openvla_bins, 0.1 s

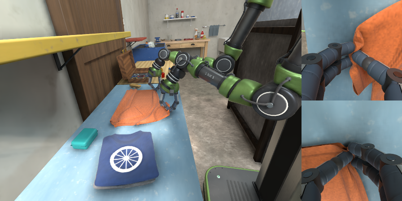R 34 -84 1031, 6 90 43, 99 -2 -10, 0, tips 0 -7 146, 12 4 147, -12 5 147. L 96 38 744, 6 90 42, -99 2 10, 0, tips 0 9 145, 12 -4 146, -12 -4 147. Base. Camera 389, -6 -90 -43

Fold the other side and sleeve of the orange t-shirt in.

127 126 128 128 128 128 1 128 128 128 128 128 128 128 128 128 124 124 126 128 128 128 0 128 128 128 128 128 128 128 128 128 128 128 128
